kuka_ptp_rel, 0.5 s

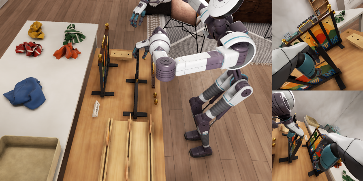R joints 95 87 -55 117 105 -57 -14, 619 -381 436, 12 12 -99, 73 67 17, 41, tips 21 27 153, 30 88 155, 6 88 154. L joints 115 16 -94 117 46 -89 94, 612 -167 276, 4 0 -100, -99 15 -4, 24, tips 21 -36 153, 30 -80 155, 6 -80 154. Torso joints 440. Base. Camera 884 1495 1453, -11 -73 -67, -99 11 4

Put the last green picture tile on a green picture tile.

R: PTP_REL {A1 0.15, A2 -0.08, A3 0.12, A4 -0.05, A5 0.00, A6 -0.18, A7 0.08}
R: GRIP(40.8)
L: PTP_REL {A1 0.29, A2 3.27, A3 -0.35, A4 13.43, A5 0.25, A6 -6.81, A7 7.56}
SET_torso({t1 -1.2})
